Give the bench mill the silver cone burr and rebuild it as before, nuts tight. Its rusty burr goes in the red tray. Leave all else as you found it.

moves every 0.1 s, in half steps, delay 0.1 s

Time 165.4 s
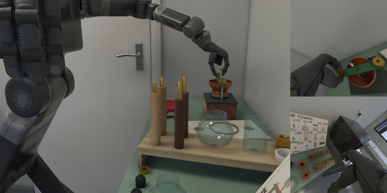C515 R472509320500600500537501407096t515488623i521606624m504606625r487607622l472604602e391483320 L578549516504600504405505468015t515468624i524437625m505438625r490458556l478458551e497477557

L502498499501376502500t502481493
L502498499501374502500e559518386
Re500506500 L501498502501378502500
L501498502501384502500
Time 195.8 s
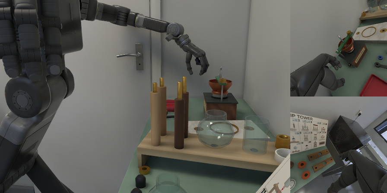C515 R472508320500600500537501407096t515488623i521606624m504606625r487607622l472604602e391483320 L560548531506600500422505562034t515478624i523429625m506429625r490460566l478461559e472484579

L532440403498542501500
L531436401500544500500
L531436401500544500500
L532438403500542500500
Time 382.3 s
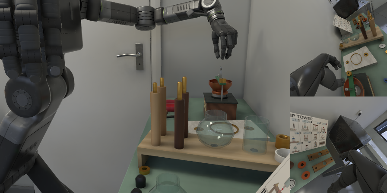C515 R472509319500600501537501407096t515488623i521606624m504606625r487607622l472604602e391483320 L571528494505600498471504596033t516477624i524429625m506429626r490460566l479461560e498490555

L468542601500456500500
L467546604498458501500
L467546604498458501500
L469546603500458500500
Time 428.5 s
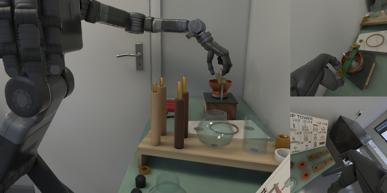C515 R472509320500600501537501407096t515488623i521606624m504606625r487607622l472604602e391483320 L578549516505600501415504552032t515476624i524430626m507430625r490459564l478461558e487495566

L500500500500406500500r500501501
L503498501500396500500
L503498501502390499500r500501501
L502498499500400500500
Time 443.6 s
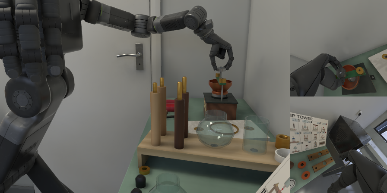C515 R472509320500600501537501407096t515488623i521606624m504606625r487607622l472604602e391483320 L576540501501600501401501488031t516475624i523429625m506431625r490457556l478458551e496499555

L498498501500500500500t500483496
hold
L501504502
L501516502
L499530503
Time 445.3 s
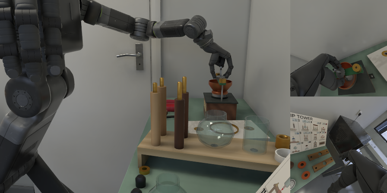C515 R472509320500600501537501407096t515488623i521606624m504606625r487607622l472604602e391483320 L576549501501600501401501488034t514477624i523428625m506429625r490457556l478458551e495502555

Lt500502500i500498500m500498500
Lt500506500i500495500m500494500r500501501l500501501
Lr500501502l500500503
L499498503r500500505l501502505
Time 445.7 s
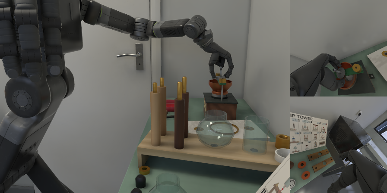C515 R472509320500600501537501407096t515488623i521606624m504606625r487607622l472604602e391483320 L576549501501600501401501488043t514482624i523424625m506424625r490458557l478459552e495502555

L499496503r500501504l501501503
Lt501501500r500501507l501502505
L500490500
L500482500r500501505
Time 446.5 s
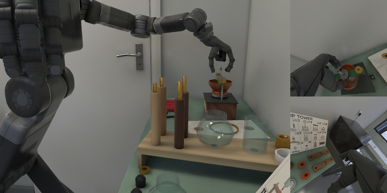C515 R472509320500600501537501407096t515488623i521606624m504606625r487607622l472604602e391483320 L575539501501600501401502488045t515483624i523423626m506423625r490459566l478461560e496498555

L457436494500504500500t500495500i500505500
L427486490t500496500i500505500m500505500
L405532487499504503500t500501500i500501500m501500500
L396558485499504503500t500495499i500503499m500503499l501500499e461518539
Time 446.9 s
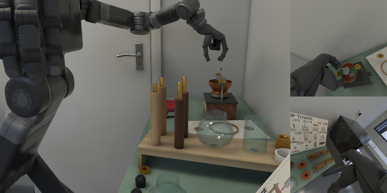C515 R472509320500600501537501407096t515488623i521606624m504606625r487607622l472604602e391483320 L563534499502600501401502490034t515478624i523430626m506429625r490459566l478461560e492497560

L400566485498506501500t500498500i500501500m500501500l501500500
L406580485t500495499i500503499m500503499l501500499
L423592488499504503500t500491498i500506499m500505499r500500497l500500498
L442604490499504503500t500501500i500499500m500499500r500501500l500500501
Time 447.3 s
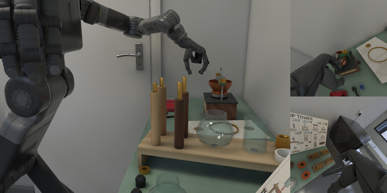C515 R472509320500600501537501407096t515488623i521606624m504606625r487607622l472604602e391483320 L546548496501600500400501493026t515473623i523433625m506432624r490459565l479461559e485502566

L463612496499506503500t500496500i500501500m500501500r500500499l500500499
L477622498t500505501i500497501m500498501r500500502l500500501e483540497
L491620500500504500500t500503501
L498610501500504500500
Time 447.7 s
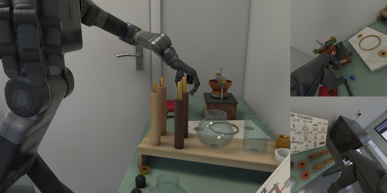C515 R472509320500600501537501407096t515488623i521606624m504606625r487607622l472604602e391484320 L540570495500600500400500496028t515474624i523432625m506431625r490460566l478461559e482509565

L501594502i500499500
L501568502
L500542500499502498500
L500518500
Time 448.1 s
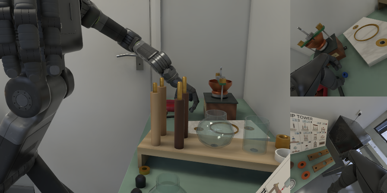C515 R472509320500600501537501407096t515488623i521606624m504606625r487607622l472604602e391484320 L540585495500600500400500498030t515476624i524431625m506431625r490460566l478461559e480515563

L501506502
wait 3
L501504502
L501512502499500503500
L501522502
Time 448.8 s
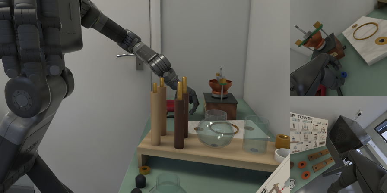C515 R472509320500600501537501407096t515488623i521606624m504606625r487607622l472604602e391484320 L540586495501600500400501498030t515476624i524431625m506431625r490460566l478461559e480516563

L501526502
L501522502
L500516500t500497500i500502500m500502500
L501510502t500491500i500508500m500508500
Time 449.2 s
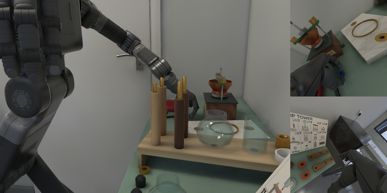C515 R472509320500600501537501407096t515488623i521606624m504606625r487607622l472604602e391484320 L540590495500600500400500498030t515476624i524431625m506431625r490460566l478461559e479518562

Lt500496500i500504500m500503500
Lt500494498m500502499r500500499
Lt500499500i500502500m500502500r501500500
Lt500497500i500504500m500504500r501500500
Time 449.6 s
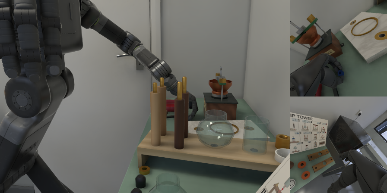C515 R472509320500600501537501407096t515488623i521606624m504606625r487607622l472604602e391484320 L540591495500600500400500498019t515469624i524435625m506435625r490460566l478461559e479518561

Lt500499501
Lt500501500m500499500r499500500
Lt500494498i500502499m500502499r499500499
Lt501487496i499505498m500505498r499500497l501500497
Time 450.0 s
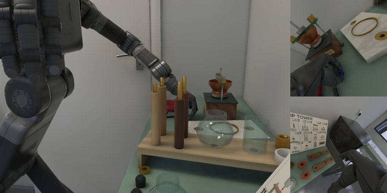C515 R472509320500600501537501407096t515488623i521606624m504606625r487607622l472604602e391484320 L540591495500600500400500498017t515470624i524439625m506437625r490460566l478461559e479518561

Lt501485496m500506498
L501496502t501490497m500505498r500500497
L501486502t501490497r500500497l501499498
L501470502i499506498m499506498l501499498
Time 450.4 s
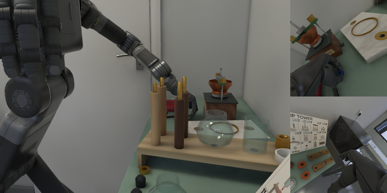C515 R472509320500600501537501407096t515488623i521606624m504606625r487607622l472604602e391484320 L540591495500600500400500498014t515467624i524439625m507438625r490460563l479461556e479518562

L500448500r500500497l500500498e507474510
L500424500t501489497r500500497l500500498e511462515
L503402501l500500498
L505390502t501488496r500499497l500499498
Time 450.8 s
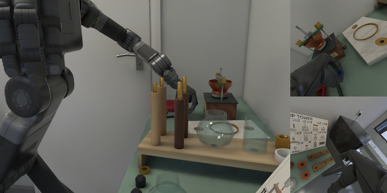C515 R472509320500600501537501407096t515488623i521606624m504606625r487607622l472604602e391483320 L540580495500600500400500498013t515467624i524439625m506439625r490460559l479460554e481512565

L514384502t501486496i499507498m500506497l500499498
L526384503t502485495m500507497
L542388509i499508498r500499499l500499499
L558398510
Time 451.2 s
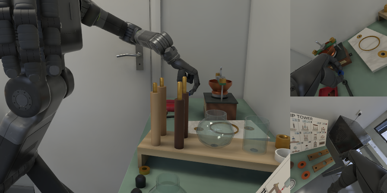C515 R472509320500600501537501407096t515488623i521606624m504606625r487607622l472604602e391483320 L543559496500600500400500498013t515467624i524439625m506439625r490459557l478459552e483504566

L575406513t501486495r500498499e533462485
L584416513e536462478
L592420516
L591424514
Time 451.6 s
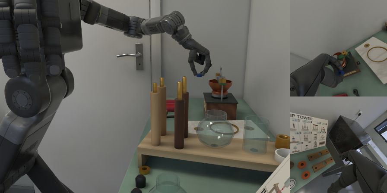C515 R472509320500600501537501407096t515488623i521606624m504606625r487607622l472604602e391483320 L557541498499600500400499498013t515467624i524439625m506439625r490457556l478458551e490497563

L586438514
L579460513
L562490510
L535514508
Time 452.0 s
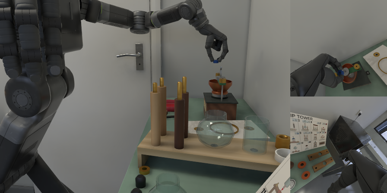C515 R472509320500600501537501407096t515488623i521606624m504606625r487607622l472604602e391483320 L573531500499600500400499498013t515467624i524439625m506439625r490457556l478458551e496494557

L512520506
L502518504
L498510501
L498506501
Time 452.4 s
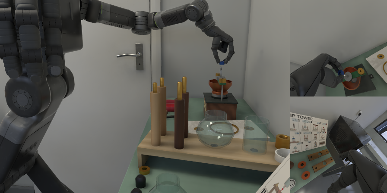C515 R472509320500600501537501407096t515488623i521606624m504606625r487607622l472604602e391483320 L576534501499600500400499498013t515467624i524439625m506439625r490457556l478458551e496496556

hold
hold
hold
L498500501
L496502502
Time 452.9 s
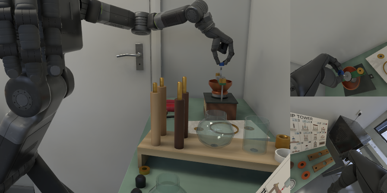C515 R472509320500600501537501407096t515488623i521606624m504606625r487607622l472604602e391483320 L576535501500600500400500498013t515467624i524439625m506439625r490457556l478458551e496496556

L496504502
L497504504
L499506503500512500500
L499506503500524500500
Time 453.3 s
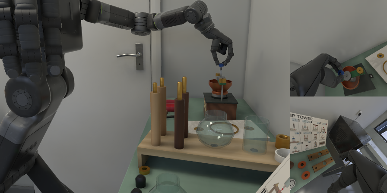C515 R472509320500600501537501407096t515488623i521606624m504606625r487607622l472604602e391483320 L576536501500600500400500500013t515467624i524439625m506439625r490457556l478458551e495496557

L501506502500532500500
L500506504499532498500
L500504504497522499500
L499500503
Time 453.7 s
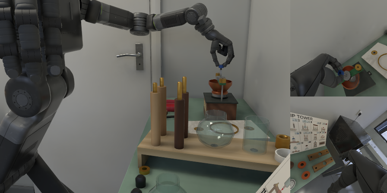C515 R472509320500600501537501407096t515488623i521606624m504606625r487607622l472604602e391483320 L576537501500600500402500520013t515467624i524439625m506439625r490457556l478458551e493496559

hold
hold
L500504500500512500500e501496502
L501508502500524500500
L500512504500532500500
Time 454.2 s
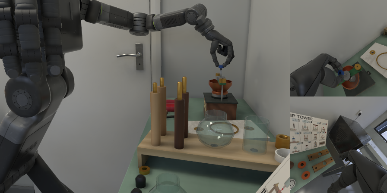C515 R472509320500600501537501407096t515488623i521606624m504606625r487607622l472604602e391483320 L576538501500600499403500525013t515467624i524439625m506439625r490457556l478458551e493496559

L499510503500534500500
L499510503500534500500
L501508502500532500500
L501504502500522500500
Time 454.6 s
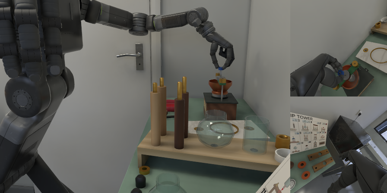C515 R472509320500600501537501407096t515488623i521606624m504606625r487607622l472604602e391483320 L576540501499600500411500545013t515467624i524439625m506439625r490457556l478458551e492497560

L500500500
hold
hold
L499506503
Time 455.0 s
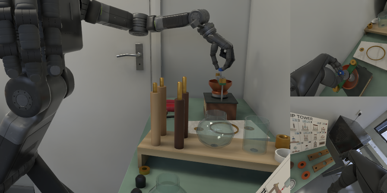C515 R472509320500600501537501407096t515488623i521606624m504606625r487607622l472604602e391483320 L576540501499600500414500551013t515467624i524439625m506439625r490457556l478458551e493497560

L499516503
L499526503
L500528500
L500524500
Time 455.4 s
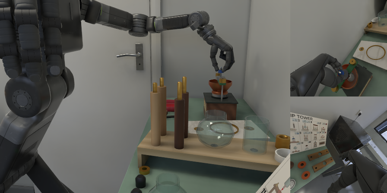C515 R472509320500600501537501407096t515488623i521606624m504606625r487607622l472604602e391483320 L576544501499600500414500551013t515467624i524439625m506439625r490457556l478458551e492498560

L501514502
L499506503
hold
hold
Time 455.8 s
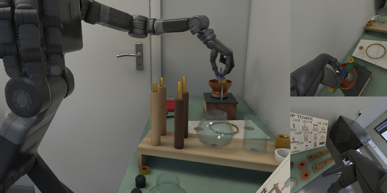C515 R472509320500600501537501407096t515488623i521606624m504606625r487607622l472604602e391483320 L576546501499600500414500551013t515467624i524439625m506439625r490457556l478458551e492499559

hold
Lt501489497i498506498m500505498
L501498502t500496499i499502499m500502499
Lt500501500i500499500m500499500
Lt500501500i501499500m500499500
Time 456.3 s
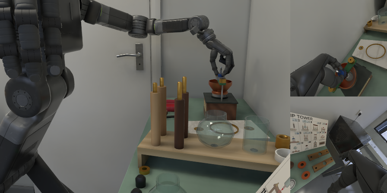C515 R472509320500600501537501407096t515488623i521606624m504606625r487607622l472604602e391483320 L576546501499600500414500551015t515468624i524438625m506438625r490457556l478458551e492499559

Lt500502500i500498500m500498500
Lt500502500i500498500m500498500
Lt500505500i500494500m500495500r500501501l500501501
L500498500t500505500r500503503l500501504
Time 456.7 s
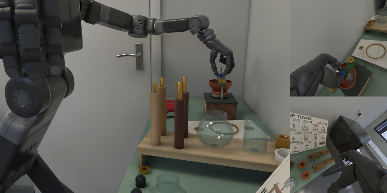C515 R472509320500600501537501407096t515488623i521606624m504606625r487607622l472604602e391483320 L576546501499600500414500551020t515471624i524435625m506435625r490457556l478459551e492499559

L500496500i500496500m500496500r500502506l500501503
Lr500501504l501502506
L498494501t500501500r500500503l500500503
L498490501r500500502l500500503
